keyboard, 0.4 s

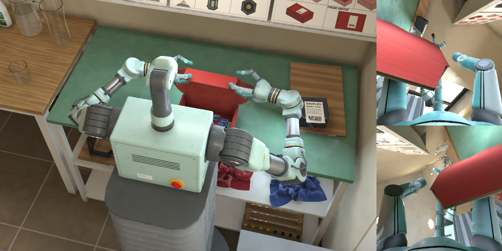R 171 1334 1263, -88 2 47, -40 51 -76, 61, tips 0 -38 146, 35 17 146, -32 21 146. L -17 1333 1319, 100 2 -8, 8 -51 86, 61, tips 0 38 147, 36 -17 147, -32 -21 147. Base. Camera 1553, -1 79 62, 100 1 0

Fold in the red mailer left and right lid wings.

R> d6 r12 w18 k14 q2 j5 x1 index -1 2 0 middle 0 -1 0 L> d4 r13 w17 k14 e2 j3 x1 index -1 -2 -1 middle -1 1 -1
